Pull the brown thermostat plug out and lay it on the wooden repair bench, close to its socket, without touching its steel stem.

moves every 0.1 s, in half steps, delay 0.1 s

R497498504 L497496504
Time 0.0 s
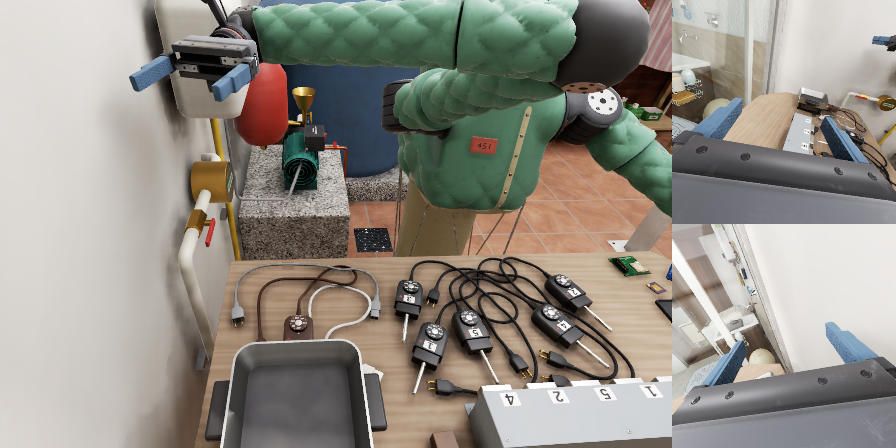C539 R452542368471507404404504529110e585525382 L648588304405507469469504595110e765647409

R497502502
R491516500503502496500e505506497
R485540497509504492500e502496503 L498498501
R481566495516504488500e497488506
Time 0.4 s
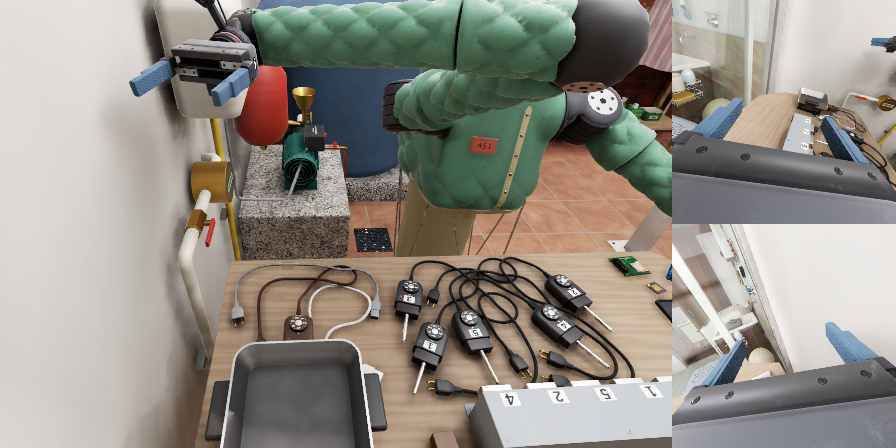C539 R451546368470511405405505531110e584524383 L648588304405507469469504595110e765647409

R480594493523504485500e491484509
R485616490530504483500e489478513
R496632489536502482500e489470518
R512646489540498482500e487464521
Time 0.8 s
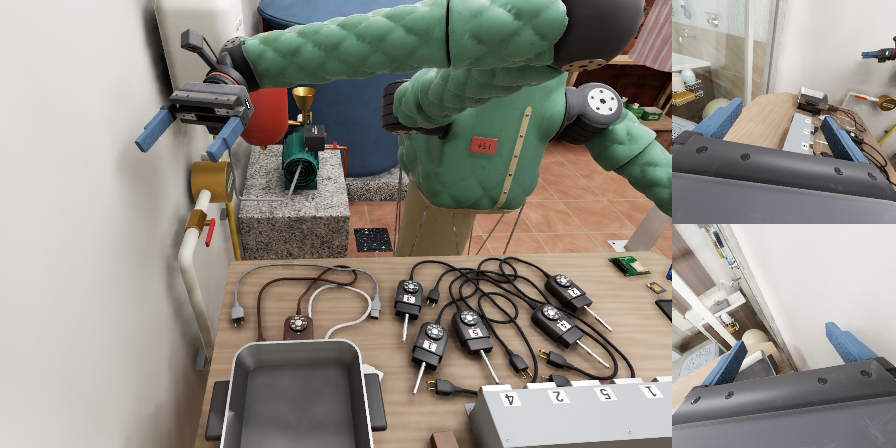C539 R448571365471534411407510534110e581517387 L648588304405507469469504595110e765647409

R529650491544492485500e484462525
R545650491548486487500e484460529
R562642493549480489500e484460532
R574626493546476492500e484462529
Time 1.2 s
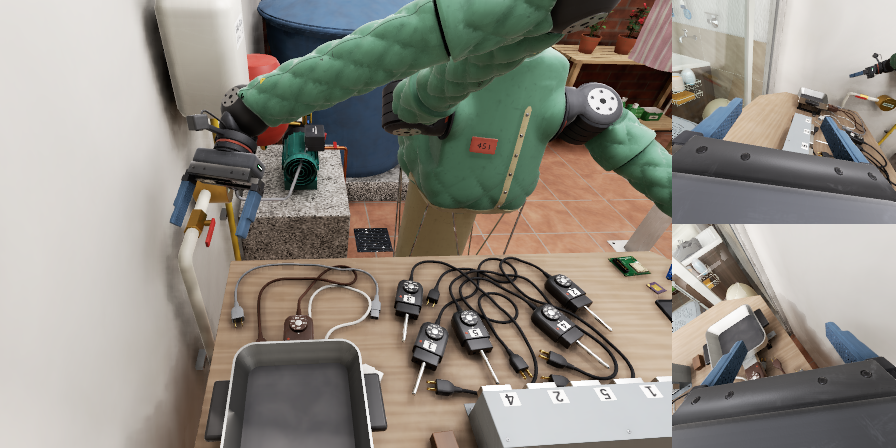C539 R458604362483564425404508528110e576507394 L648588304405507469469504595110e765648409

R579606495542472497500e484462529
R580590496537468500500e484466529
R577574498531468501500e483472528
R566552500524472502500e487478521
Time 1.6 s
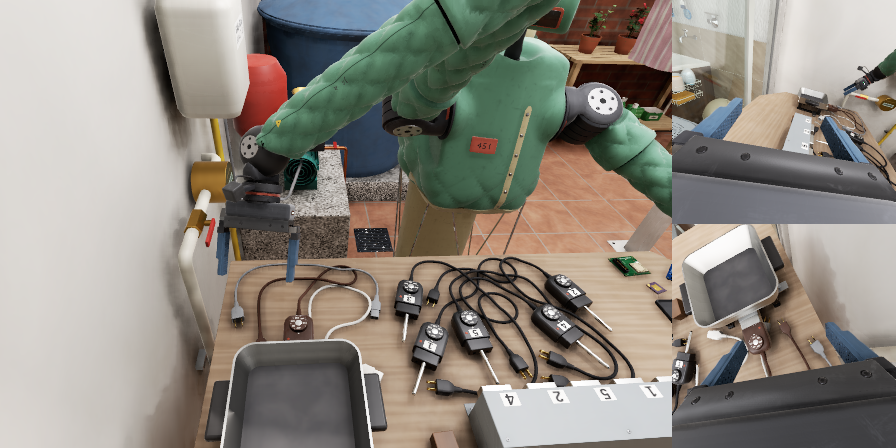C539 R476624360498582443400503508110e572498402 L648589304405507469469504595110e765648409

R555536499518474504500e491482517
R540524498514480504500e491490509
R523514501508488502500e494498501
R510504501e497504495 L497496502
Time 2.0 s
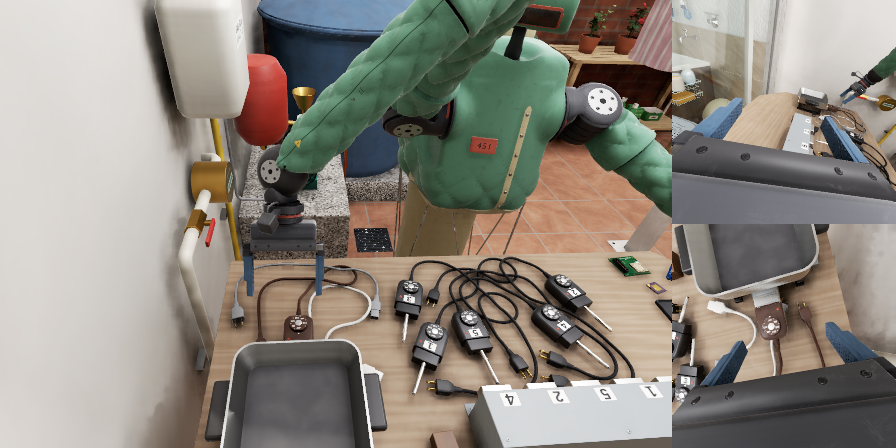C539 R485631360503588452400499493110e570493406 L648588304405507469469504595110e765648409

hold
hold
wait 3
R496498505
hold
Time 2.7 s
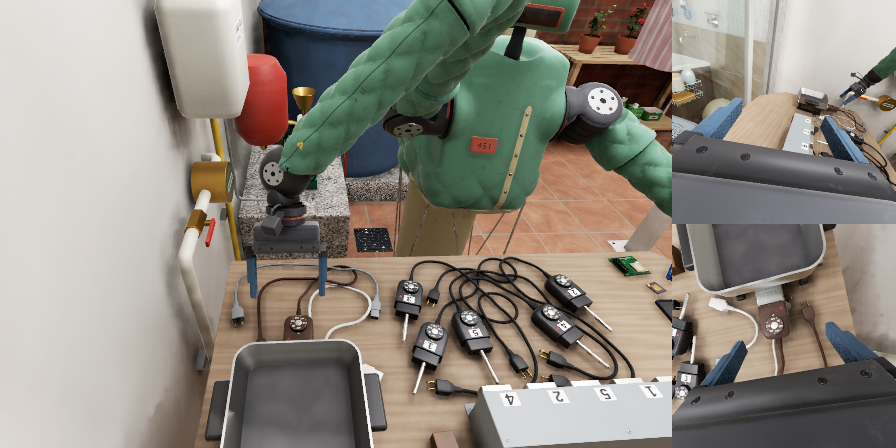C539 R485631360503588452400500493110e570493406 L648588304405507469469504595110e764648409

hold
R505508493500500500475
R514520483
R519536473
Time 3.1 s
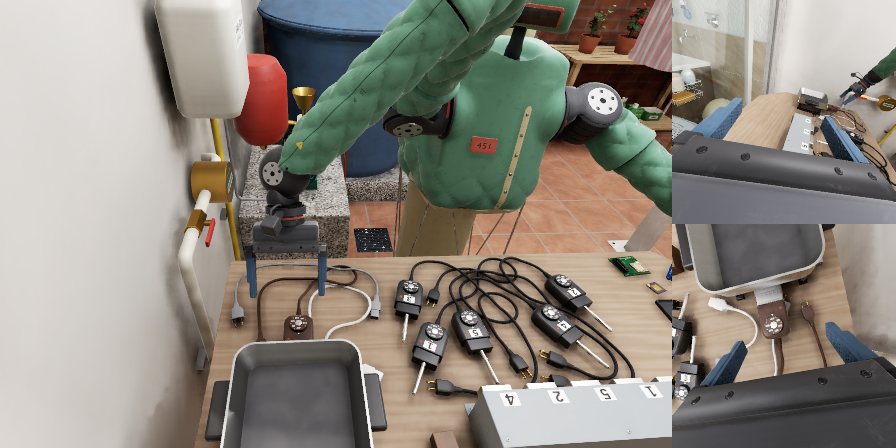C539 R486632359503588452400500493101e571495405 L648588305405507469469504595110e764648409

R520544466e504538461
R514550464e494542457
R506550469e491544455
R502544478e492540461
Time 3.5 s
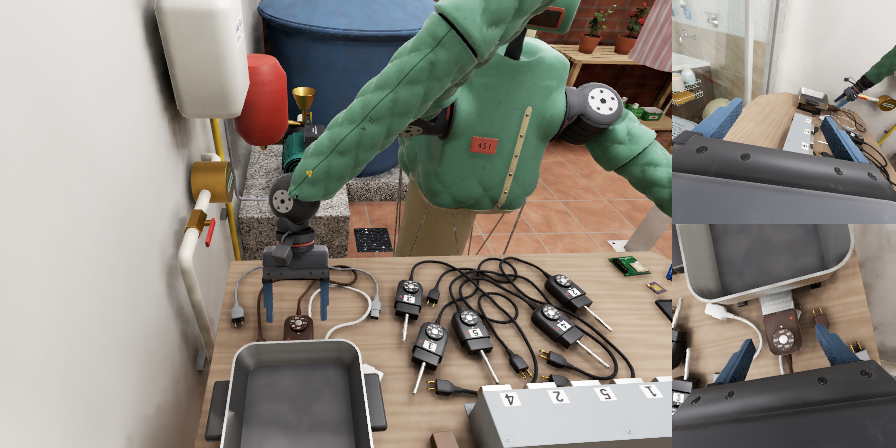C539 R490642351503588453400500493085e570502397 L648588304405507469469504595110e764647409

R501530486
R501514493
hold
hold
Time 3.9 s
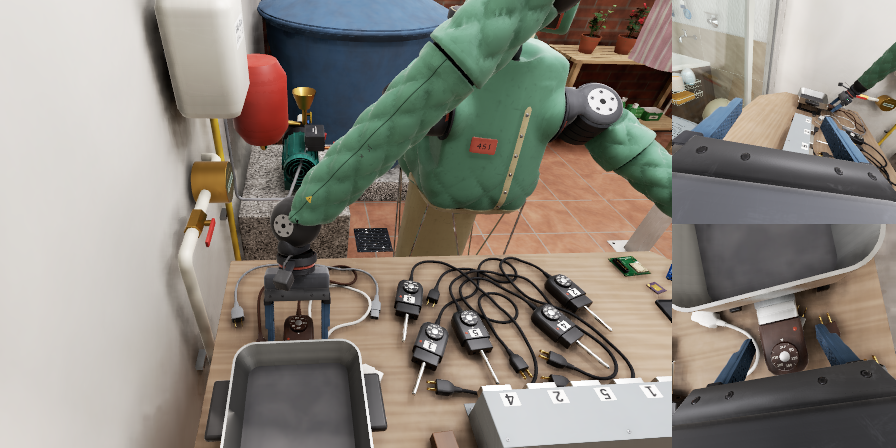C539 R490648348503588452400500493085e570505394 L648588304405507469469504595110e765648409

R499498503500500500460
R498498501500500500460
R498498501500500500460
R497498502500500500460
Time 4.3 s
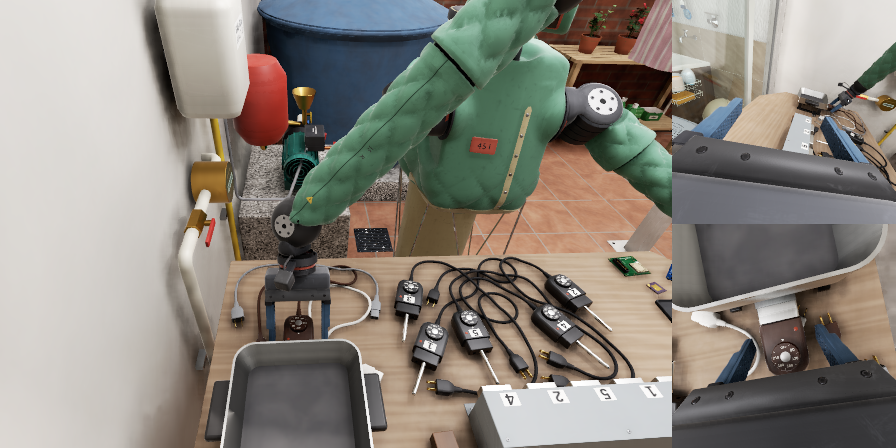C539 R491648348503588452400500493061e570505394 L648588304405507469469504595110e765648409

R497498504499500498460
R497498504500500500490
R497498504500500500490
R499498503500500500490
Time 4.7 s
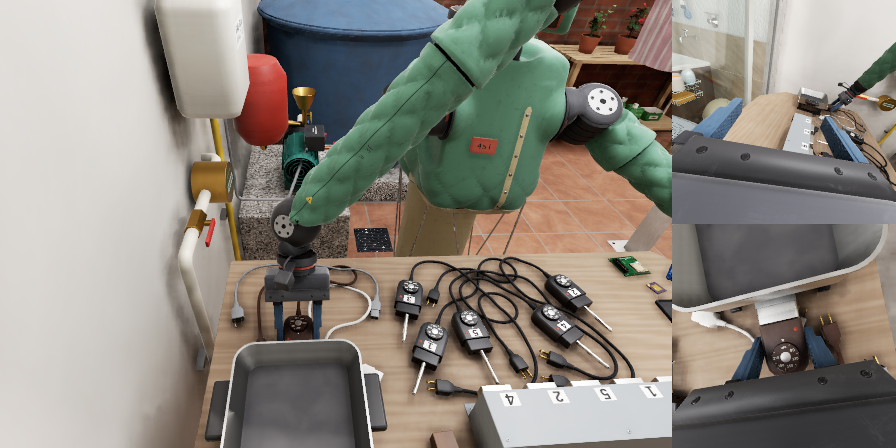C539 R491648348503588452400500493054e570505394 L648588304405507469469504595110e765648409

hold
R497498504
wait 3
R496498514
R498498524
R495498537
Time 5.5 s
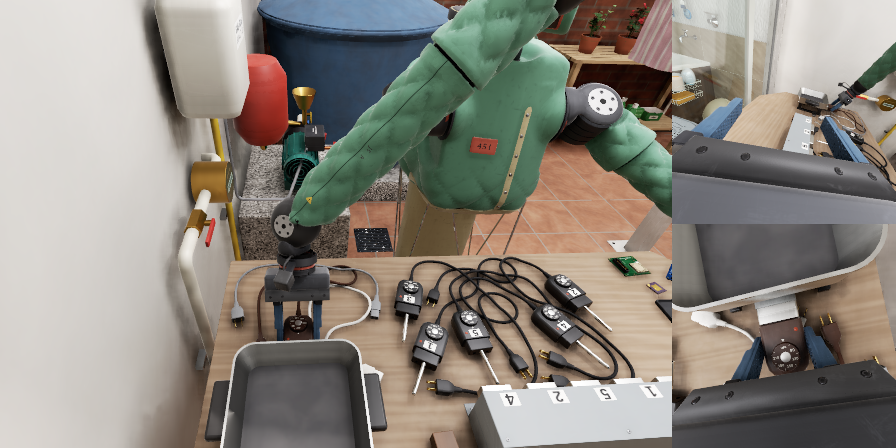C539 R491648349503588452400500493054e570505394 L648589304405507469469504595110e765648409

R496498546e490498499 L498494505
R496498550
R495498553
R495496556
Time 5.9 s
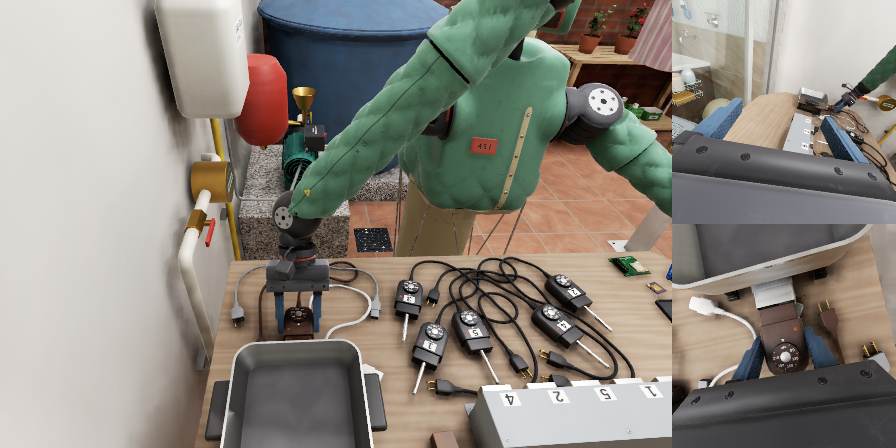C539 R490648355503587451400500493054e569503395 L648588305405507469469504595110e765647409

R493498561e491498500
R495498556e489498501
R493500550e489500497 L496498500
R487500546e484502495
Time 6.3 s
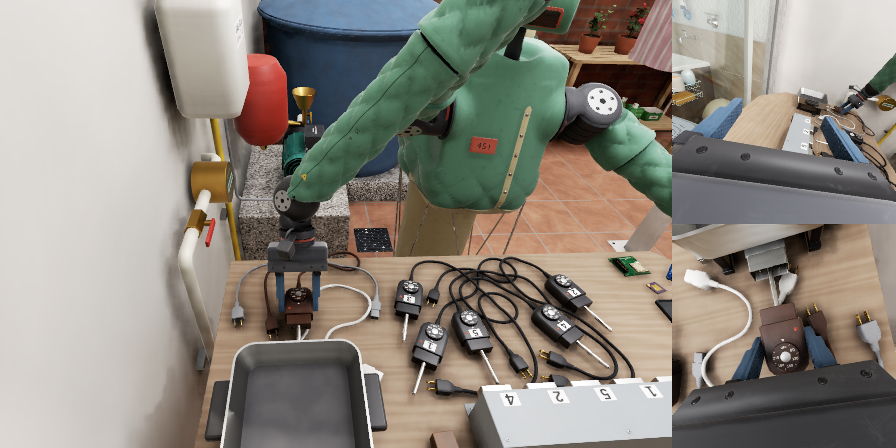C539 R489648368503588452400500493054e566502397 L648588305405507469469504595110e765648409

R478502542
R467506527500502500500
R459510514500506500500 L499496503
R468516504500508500500e470520480
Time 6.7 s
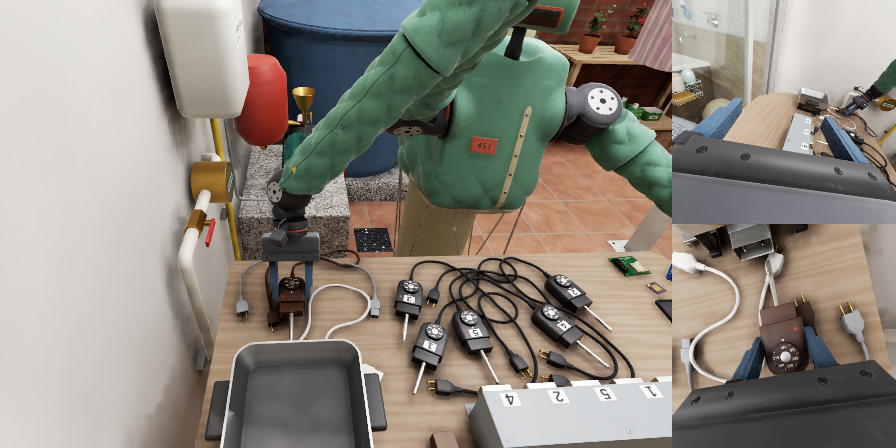C539 R483650373502588452400500495054e559503395 L648588304405507469469504595110e765648409

R482520501500506500500e482520480
R492516502502504499500
hold
hold
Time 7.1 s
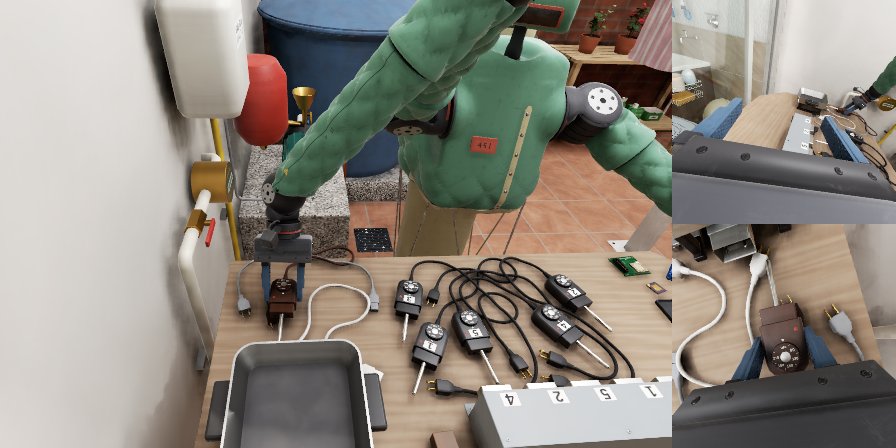C539 R481651373500587451400499498054e557504394 L648588305405507469469504595110e764648409

hold
hold
hold
R498504501
R501494502
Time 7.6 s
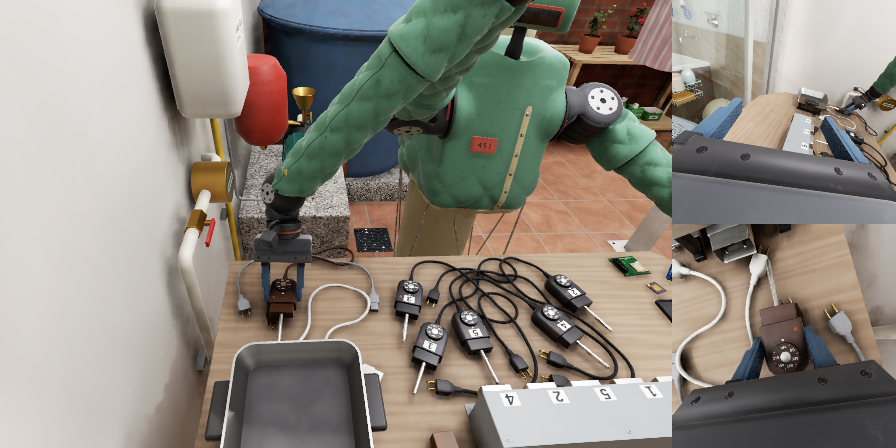C539 R481651373500587451400499498054e557503394 L648588305405507469469504595110e764648409

R512490505503494498500
R523490508500490500500
R520498507500490500500
R512508505500494500500e499510489
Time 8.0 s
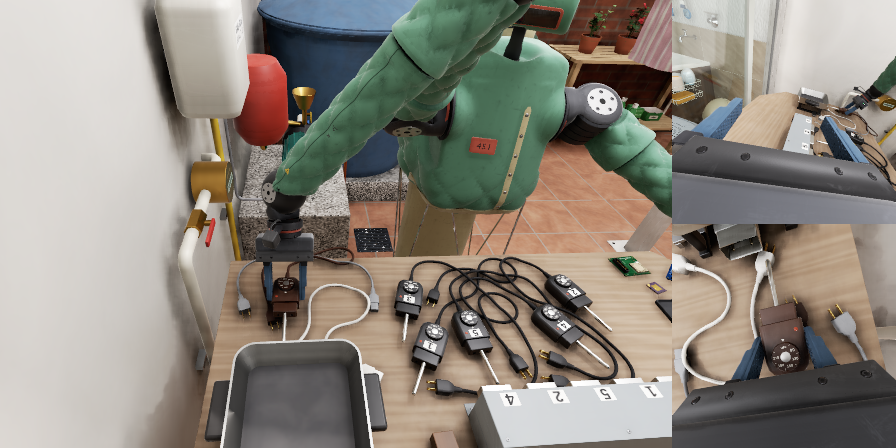C539 R484650374503588452400500494054e560503395 L648588304405507469469504595110e765648409

R504510503
hold
hold
hold
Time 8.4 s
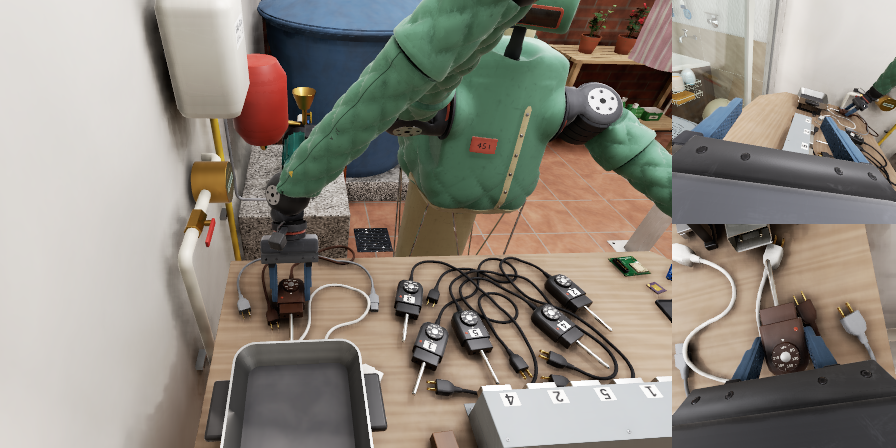C539 R485651374504588453400500492054e559503395 L648588304405507469469504595110e765648409

R499498503
R499502503
R498506501
R497508502
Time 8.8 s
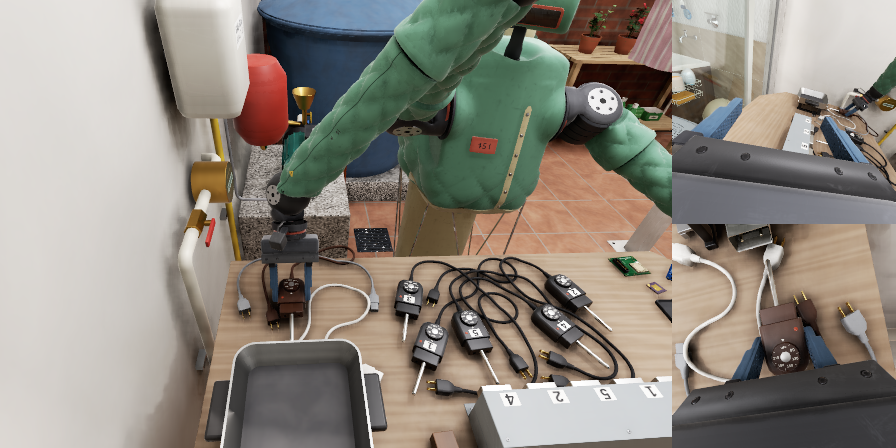C539 R485652374504588453400500492054e559504394 L648588305405507469469504595110e765648409

R497508502
R499508503
R499506503
R499506503
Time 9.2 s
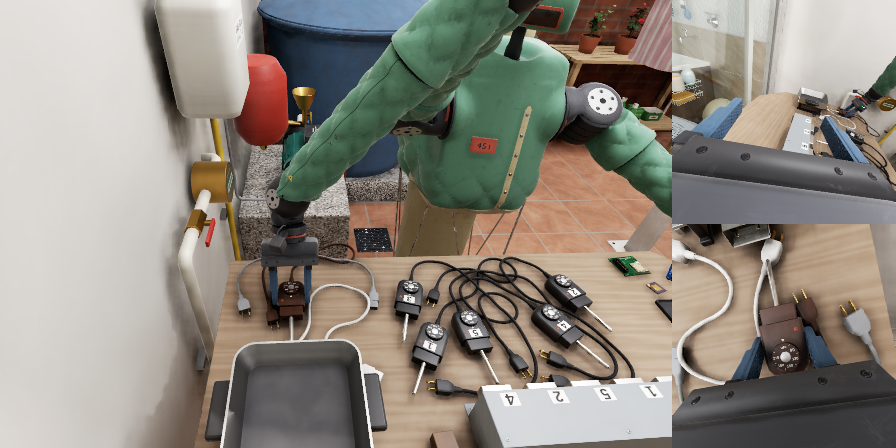C539 R485654374504588453400500492054e558505393 L648588304405507469469504595110e765648409

R497508504
R498498501
hold
hold
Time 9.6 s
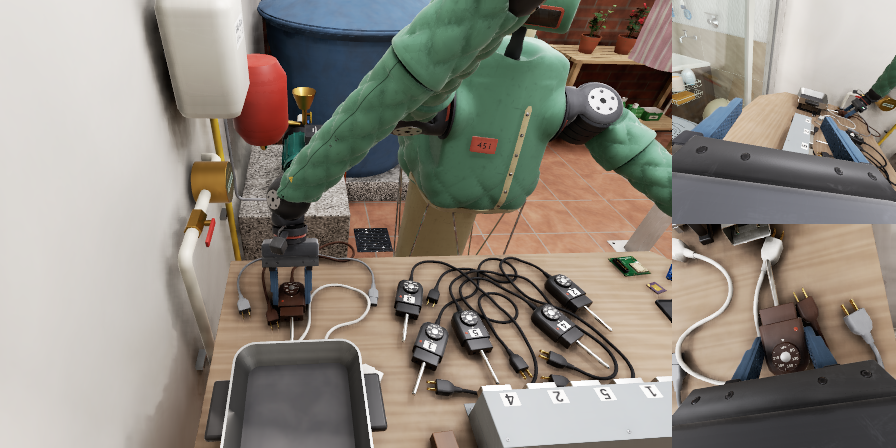C539 R485654374504588453400500492054e558506392 L648588304405507469469504595110e764648409

hold
hold
hold
R497498504500498500514
hold
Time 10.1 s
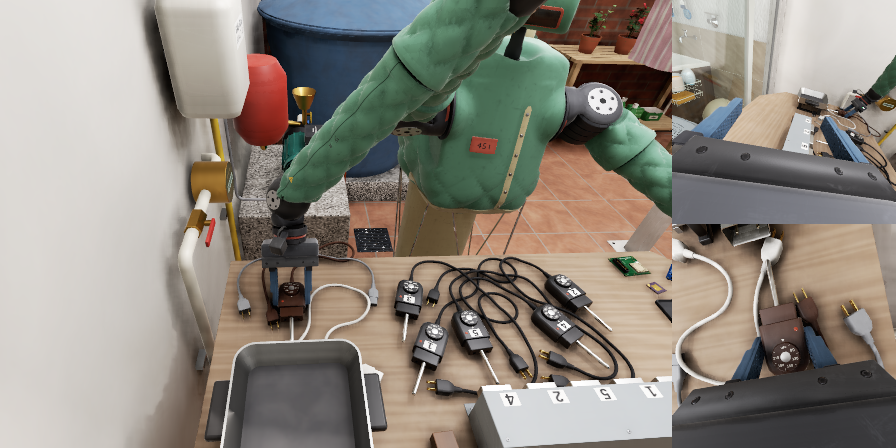C539 R485654374504588453400500491054e558506392 L648588304405507469469504595110e765648409

hold
hold
R499496503
R498486508
R498472517
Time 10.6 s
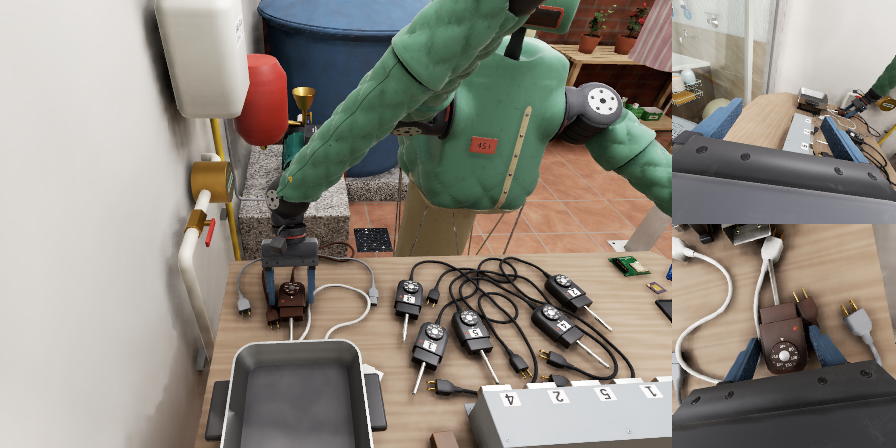C539 R485654374504588453400500491068e559505393 L648588304405507469469504595110e765648409

R497452527e512470530
R498434533500500500522e520456544
R502418533e537450555
R508414527e550454557
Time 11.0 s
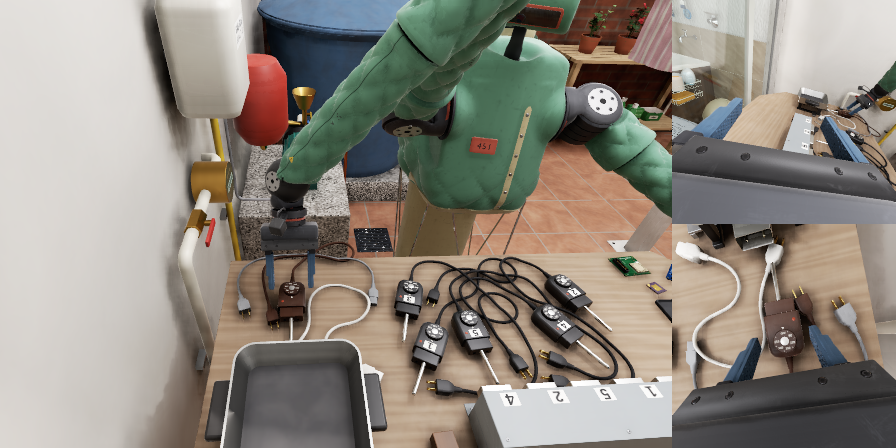C539 R485642380504588453400500491083e563495403 L648588305405507469469504595110e765647409

R511418519e554462555
R511430515e549472546
R506450510
R502466508
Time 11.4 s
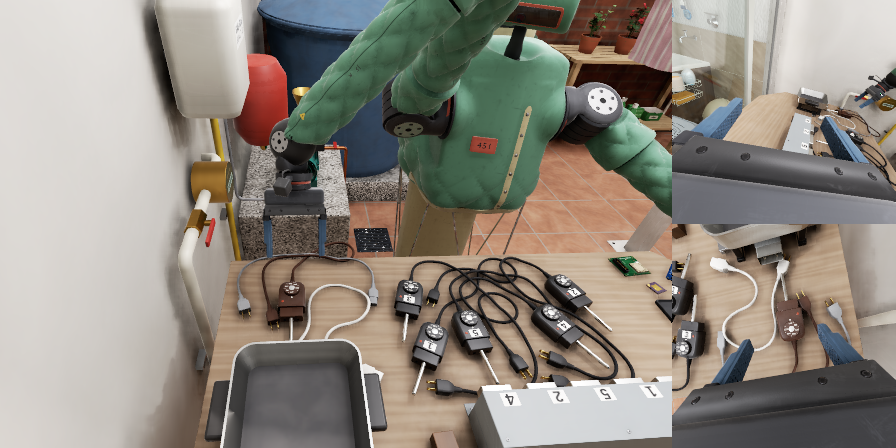C539 R488626384504588453400500491090e573487415 L648588305405507469469504595110e764648409

R500484504
hold
hold
hold
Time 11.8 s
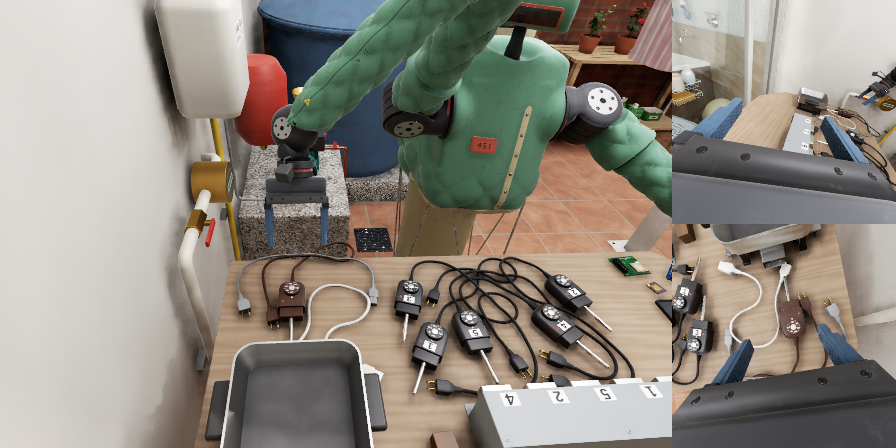C539 R488623385504588453400500491090e575486417 L648588304405507469469504595110e764648409

hold
hold
hold
hold
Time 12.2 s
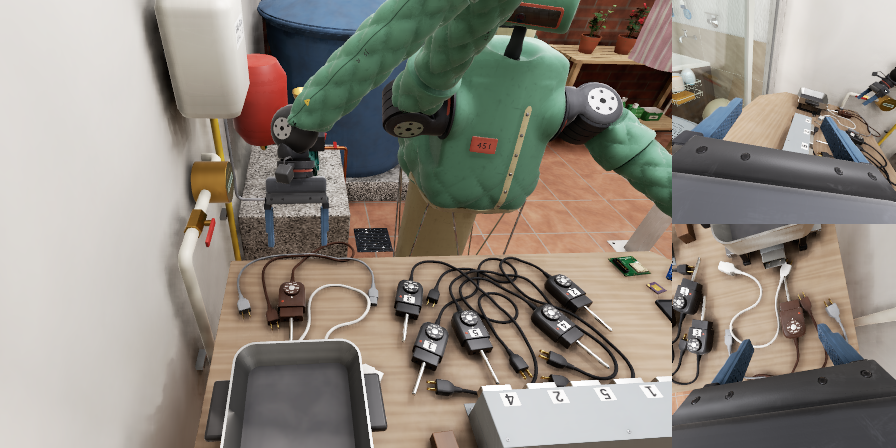C539 R488623385504588453400500491090e575486417 L648588304405507469469504595110e764648409

hold
hold
hold
hold
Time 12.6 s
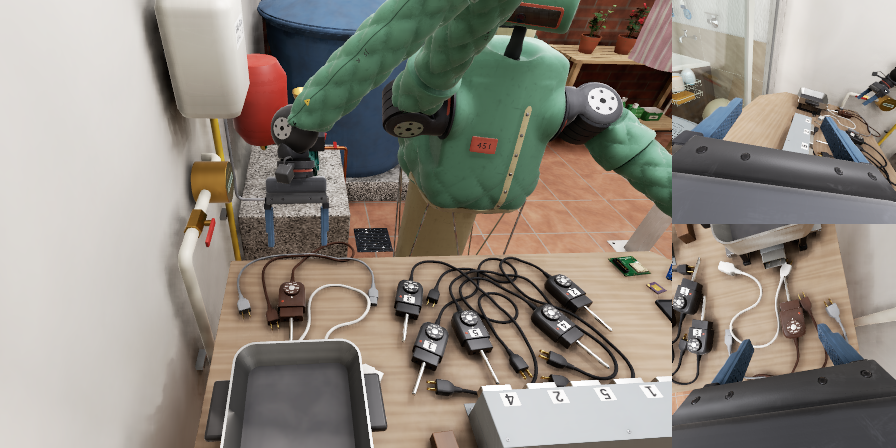C539 R488623384504588453400500491090e575486417 L648588304405507469469504595110e764648409

done
